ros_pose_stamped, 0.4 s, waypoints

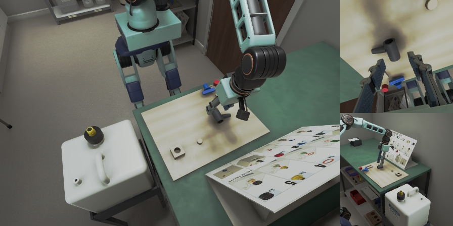R 547 98 77, -31 2 -95, -11 -99 1, 56. Base. Camera 842 -203 597, -54 21 -81, 40 92 -3
pose: {position: {x: 0.5470, y: 0.0984, z: 0.0766}, orientation: {x: -0.986, y: 0.057, z: 0.159, w: 0.003}}
gripper: {position: 0.0558}
base: {forward: 0.0000, left: 0.0000, turn_left: 0.000}

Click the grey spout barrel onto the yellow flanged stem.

pose: {position: {x: 0.5466, y: 0.1029, z: 0.0704}, orientation: {x: -0.987, y: 0.042, z: 0.155, w: 0.008}}
